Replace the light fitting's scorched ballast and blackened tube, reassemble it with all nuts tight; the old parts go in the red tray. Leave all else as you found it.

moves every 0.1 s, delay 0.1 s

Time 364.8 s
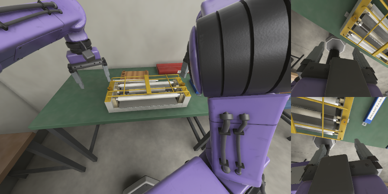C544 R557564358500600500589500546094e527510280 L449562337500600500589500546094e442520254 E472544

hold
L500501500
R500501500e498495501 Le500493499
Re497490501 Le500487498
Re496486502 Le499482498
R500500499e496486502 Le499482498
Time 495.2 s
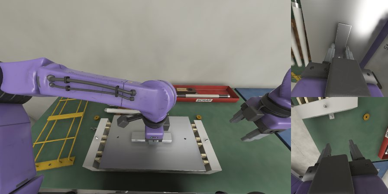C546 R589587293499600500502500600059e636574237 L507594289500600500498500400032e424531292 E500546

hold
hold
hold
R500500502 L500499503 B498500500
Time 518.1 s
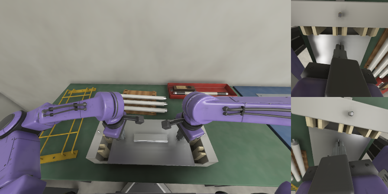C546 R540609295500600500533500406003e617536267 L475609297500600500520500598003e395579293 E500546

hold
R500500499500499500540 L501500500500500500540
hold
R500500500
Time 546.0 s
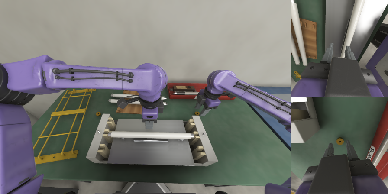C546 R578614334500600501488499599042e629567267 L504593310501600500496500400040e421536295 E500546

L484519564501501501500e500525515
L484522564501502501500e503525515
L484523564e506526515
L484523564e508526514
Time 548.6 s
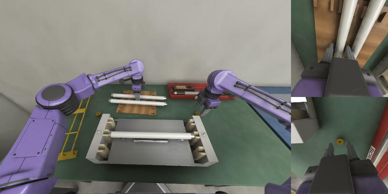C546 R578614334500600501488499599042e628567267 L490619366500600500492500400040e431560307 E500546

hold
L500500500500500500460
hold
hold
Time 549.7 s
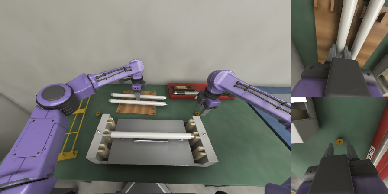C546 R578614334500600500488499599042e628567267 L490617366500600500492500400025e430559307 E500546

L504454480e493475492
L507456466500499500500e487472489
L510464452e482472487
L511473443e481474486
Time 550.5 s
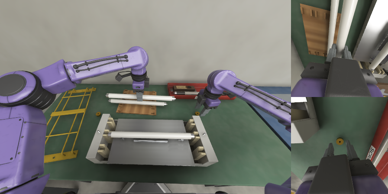C546 R578614334500600500488499599042e628567267 L495596341500600501493501400025e421544300 E500546

L513494435e494482487
L513494435499499500500e498481488
L513494435e501481488
L514494435499498500500e504480488
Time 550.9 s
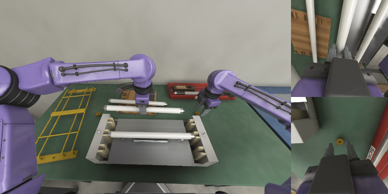C546 R578614334500600500488500599042e629567267 L500594318500600501495501400025e419537295 E500546

L514495435e507480488
L514495436e510480488
L512500440499499500500e512483490
L511505447e513487493
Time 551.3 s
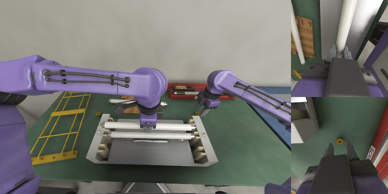C546 R578614334500600500488500599042e628567267 L504592296500600501497501400025e421531291 E500546

L507509463499499500500
L504510478
L502509490
L501506496
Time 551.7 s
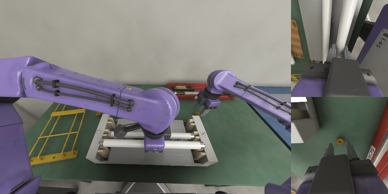C546 R578614334500600501488499599042e628567267 L507594282500600500498500400025e424527289 E500546

hold
hold
hold
L500500500
hold
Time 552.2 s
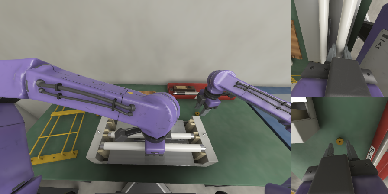C546 R578614334500600501488499599042e628567267 L507596281500600500498500400025e425527289 E500546

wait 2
L499506500
L498512500
L498516500
L499517500
L500516500e502508507
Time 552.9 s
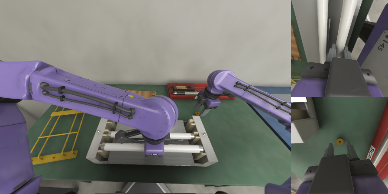C546 R578614334500600501488499599042e629567267 L507599281500600500498500400025e425528290 E500546

L500516500
L500517500
L500519500
L500518500
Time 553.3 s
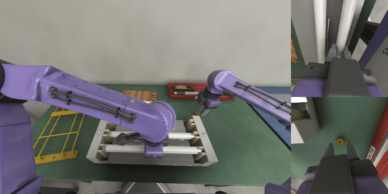C546 R578614334500600501488499599042e629567267 L507604281500600500498500400025e426531292 E500546

L499516500
L500513500
hold
hold
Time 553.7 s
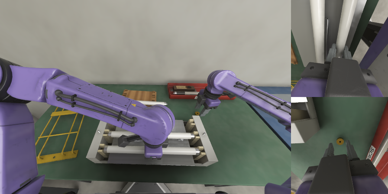C546 R578614334500600501488499599042e629567268 L507607281500600500498500400025e427531293 E500546

L500511500
L500508500
L500505500
L500502500
L500499500
hold
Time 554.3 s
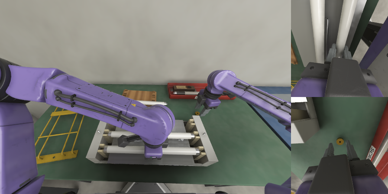C546 R578614334500600501488499599042e629567267 L507606281500600500498500400025e427530292 E500546

L500498500
hold
hold
L500498500500500500515
hold
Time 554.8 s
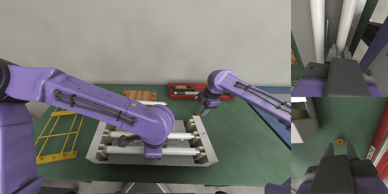C546 R578614334500600501488499599042e628567267 L507606281500600500498500400025e427530292 E500546

hold
hold
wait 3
L500495499
L500488500e496498498
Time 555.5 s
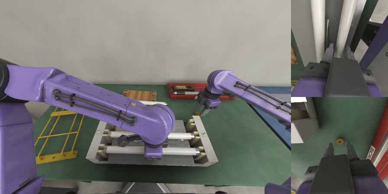C546 R578614334500600501488499599042e628567267 L507606281500600500498500400040e426530292 E500546

L499474502e493494494
L498464506e491492491
L494465522e487496493
L490474539500501500500e485504498
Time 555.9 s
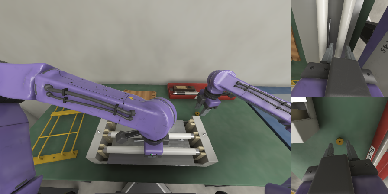C546 R578614334500600501488499599042e628567267 L507599281500600500498500400040e425529290 E500546

L487490553e484513506
L485502559500502500500e487518510
L485512560e489522513
L485517560e492523513
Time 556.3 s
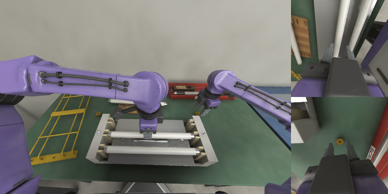C546 R578614334500600501488499599042e629567267 L502593300500600499496499400040e419534292 E500546

L485519559501501500500e494524514
L485520559e496524513
L485520559501502500500e499524513
L485520559e502524513
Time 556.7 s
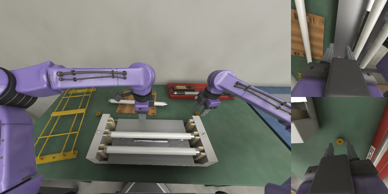C546 R578614334500600501488499599042e628567267 L498599318500600499495499400040e417540296 E500546

L485520559e505523513
L486520558501501500500e508522513
L487519555501501500500e510521512
L488517548e511519511
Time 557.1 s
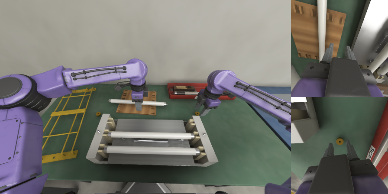C546 R578614334500600501488499599042e629567267 L493605338500600499493499400040e418548300 E500546

L491512536501501500500
L495508523
L498504512
L499502506
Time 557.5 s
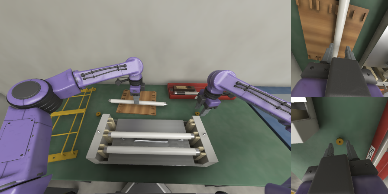C546 R578614334500600501488499599042e629567267 L489610352500600499492499400040e421553303 E500546

hold
hold
hold
hold
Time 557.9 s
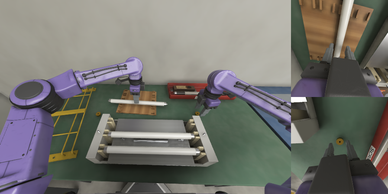C546 R578614334500600501488499599042e628567267 L489610354500600500492500400040e422554303 E500546

hold
L500504501
L499509501
L499517501500500501500
L499522500
L500521500
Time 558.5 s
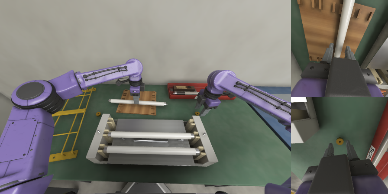C546 R578614334500600501488499599042e628567267 L489613354500600500492500400040e422555304 E500546

L500516500
hold
hold
hold
